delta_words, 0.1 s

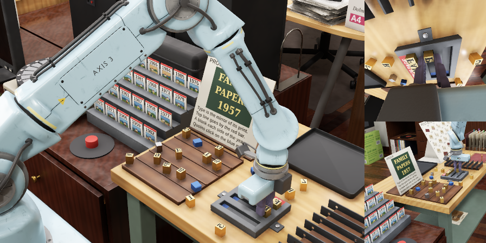R 173 740 864, 0 100 1, -71 1 -70, 16. Base. Camera 769, 0 53 85, 100 1 0

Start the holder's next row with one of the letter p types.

R right 1 down 4 near 1 tipaway 0 close 6 B500500500
